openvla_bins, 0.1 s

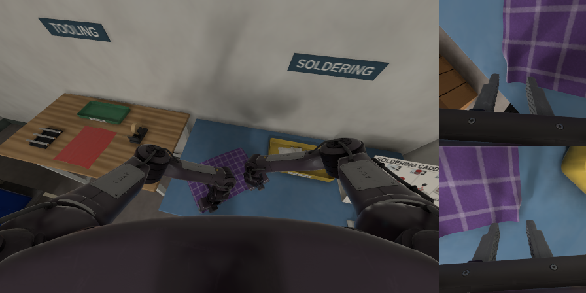R 228 211 827, 38 35 86, 84 -52 -16, 36. L -80 321 757, -38 63 68, 83 -8 55, 36. Base. Head 0 57. Camera 844, 0 -54 -84

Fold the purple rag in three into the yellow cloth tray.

125 122 117 123 120 133 84 131 120 119 133 136 123 84 128 128 128 128 128
